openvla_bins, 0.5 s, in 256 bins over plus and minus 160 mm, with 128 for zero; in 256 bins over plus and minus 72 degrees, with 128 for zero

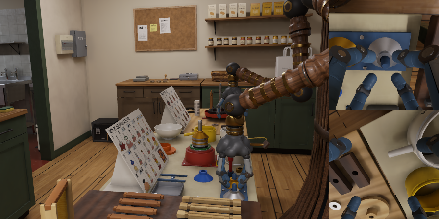R 420 33 1960, 3 98 19, -99 6 -14, 148, tips 0 -84 179, 84 0 179, 0 84 179, -83 0 179. L 254 263 1166, 3 98 19, 55 15 -82, 46, tips 0 33 179, 33 0 178, 0 -33 178, -32 1 178. Base. Camera 1337, -3 -98 -19

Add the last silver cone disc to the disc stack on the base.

128 128 128 128 128 128 194 128 128 128 128 128 128 128 128 128 128 128 128 129 146 130 128 128 128 60 128 128 128 128 128 128 128 128 128 128 128 128 128 128 128
